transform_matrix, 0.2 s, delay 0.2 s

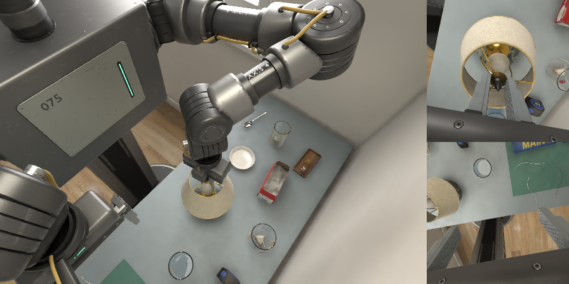R 349 -168 439, 0 0 -100, 0 -100 0, 110. L 347 90 237, 0 0 -100, 99 14 0, 21. Base. Camera 506 -93 840, -31 40 -86, 78 63 1
right matrix: 1.000 0.000 0.001 0.349 0.000 -1.000 0.002 -0.168 0.001 -0.002 -1.000 0.439; gripper: 0.110
left matrix: -0.145 0.989 -0.001 0.347 0.989 0.145 0.004 0.090 0.004 -0.001 -1.000 0.237; gripper: 0.021
base: 0.000 0.000 0.000

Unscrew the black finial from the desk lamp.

right matrix: 1.000 0.000 0.002 0.349 0.000 -1.000 0.002 -0.168 0.002 -0.002 -1.000 0.439
left matrix: 0.764 0.645 -0.001 0.347 0.645 -0.764 -0.004 0.090 -0.004 0.002 -1.000 0.237
